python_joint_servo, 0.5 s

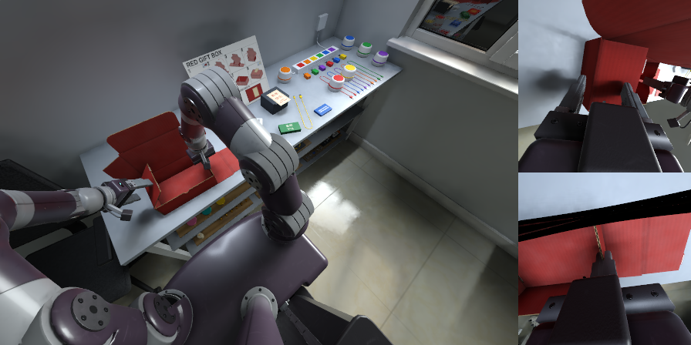R joints -9 27 24 97 -2 27 12, 467 -130 57, 10 0 -100, -3 -100 0, 2. L joints 6 11 31 106 69 33 -63, 464 117 127, 32 -48 -82, -2 -87 50, 65. Torso joints 630. Base. Camera -8 -41 710, 39 -32 -86, -63 -78 0
right.servo_j([-0.151, 0.467, 0.413, 1.697, -0.040, 0.470, 0.214])
right.gripper.move(0.002)
left.servo_j([0.101, 0.195, 0.543, 1.856, 1.211, 0.573, -1.095])
left.gripper.move(0.065)
torso.move(0.630)
base.move(0.000, 0.000, 0.000)

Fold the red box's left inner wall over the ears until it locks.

right.servo_j([-0.152, 0.481, 0.418, 1.691, -0.043, 0.465, 0.216])
right.gripper.move(0.000)
left.servo_j([0.042, 0.225, 0.607, 1.809, 1.317, 0.533, -1.161])
left.gripper.move(0.072)
